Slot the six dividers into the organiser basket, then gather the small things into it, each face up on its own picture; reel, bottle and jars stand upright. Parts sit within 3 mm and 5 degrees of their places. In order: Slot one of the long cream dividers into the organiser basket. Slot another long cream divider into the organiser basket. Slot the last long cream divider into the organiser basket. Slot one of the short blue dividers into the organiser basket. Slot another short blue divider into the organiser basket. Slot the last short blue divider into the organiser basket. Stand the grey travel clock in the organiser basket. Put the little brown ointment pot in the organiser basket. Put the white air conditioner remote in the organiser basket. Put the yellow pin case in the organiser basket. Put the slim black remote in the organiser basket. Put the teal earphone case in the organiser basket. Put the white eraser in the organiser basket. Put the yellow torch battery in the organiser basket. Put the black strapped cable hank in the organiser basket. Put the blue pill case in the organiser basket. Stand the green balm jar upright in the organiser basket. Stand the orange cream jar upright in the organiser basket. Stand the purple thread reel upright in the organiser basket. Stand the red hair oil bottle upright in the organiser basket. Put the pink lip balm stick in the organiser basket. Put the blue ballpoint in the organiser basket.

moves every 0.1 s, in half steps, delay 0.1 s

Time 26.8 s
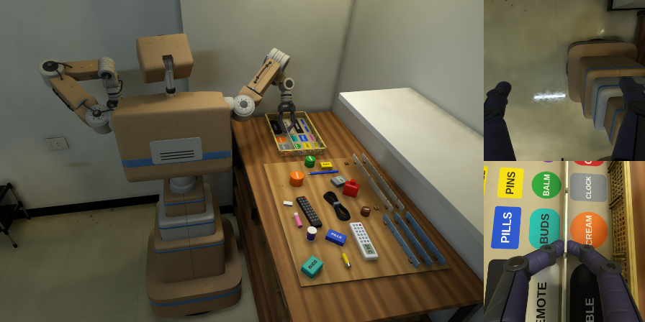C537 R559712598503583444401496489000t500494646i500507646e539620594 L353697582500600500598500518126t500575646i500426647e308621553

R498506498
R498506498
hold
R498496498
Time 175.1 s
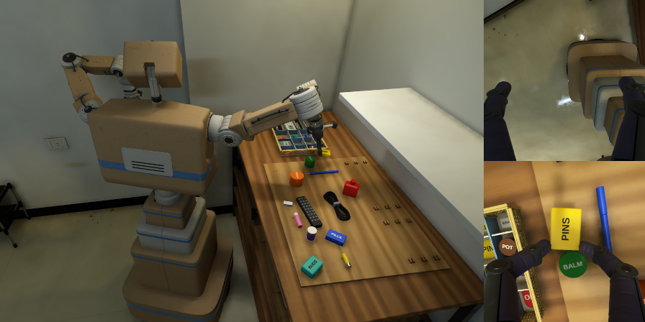C537 R587699536526596506485510402030t500477646i500524646e552616482 L369698590500600500598500480126t500575646i500426647e317621580

R477482553521550518500e501490531
R480486555521550518500
R484488558523550520500
R490490559521550520500
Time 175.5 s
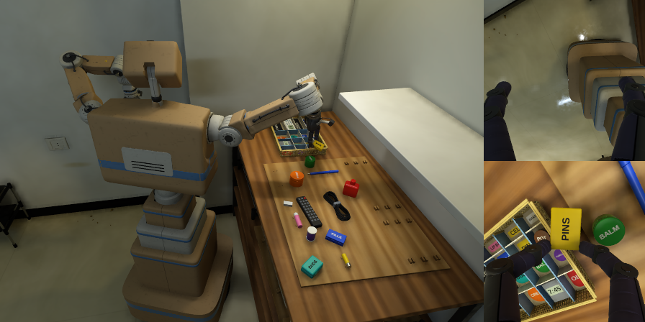C537 R582695548516598514448520417030t500477646i500524646e553615488 L369697590500600500598500480126t500575646i500426647e317621580

R496494558519550522500
R500496559518550523500
R506496560516550523500
R508498556514548523500
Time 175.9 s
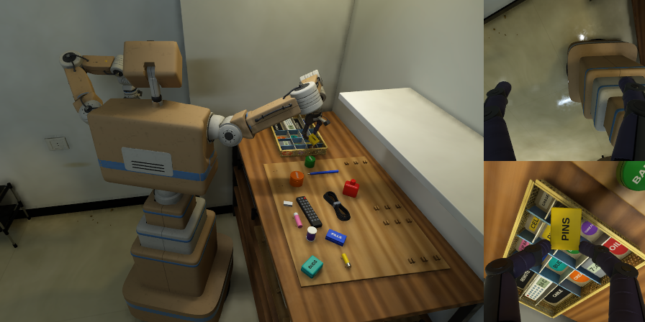C537 R582695562506597522418518446030t500477646i500524646e555617495 L369697590500600500598500480126t500575646i500426647e317621580

R509502552512546522500
R509504544511542520500
R506504536509534518500
R503506527506524513500
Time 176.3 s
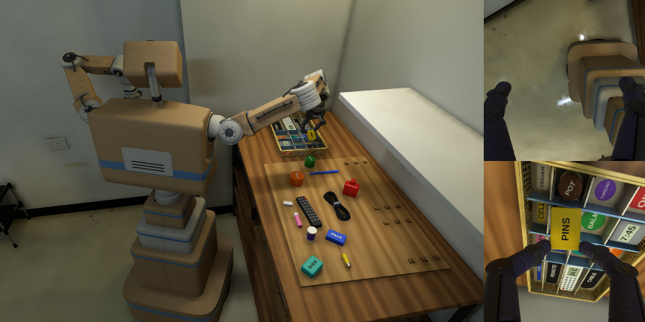C537 R584696573498596529403505477030t500477646i500524646e556620505 L369697590500600500598500480126t500575646i500426647e317621580

R501512516505516507500
R501516508504508503500
hold
R498500498
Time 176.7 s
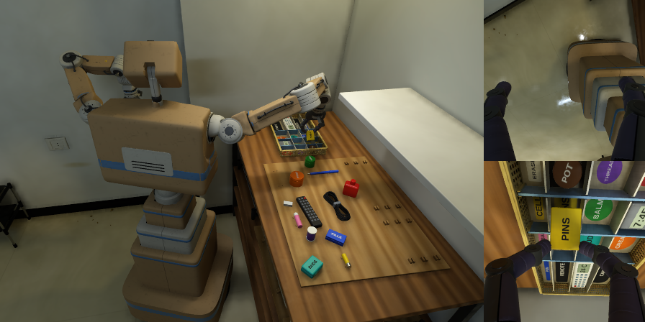C537 R584700577496595531401500488030t500477646i500524646e557623508 L369697590500600500598500480126t500575646i500426647e317621580

R496496497500500500500
hold
hold
R498514498498500500500
R498530500496498499500
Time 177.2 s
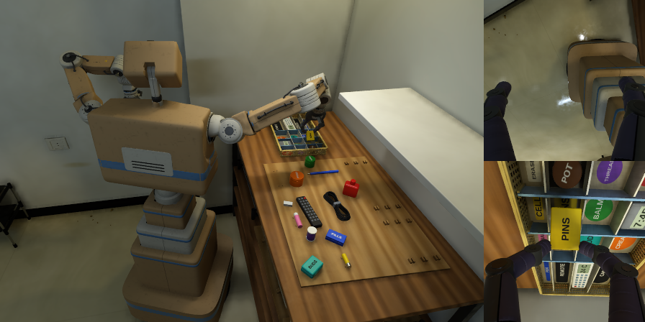C537 R584700577496595531401500488030t500477646i500524646e557623508 L369697590500600500598500480126t500575646i500426647e317621580

R498532498
R497528495
R497520495
R498510498
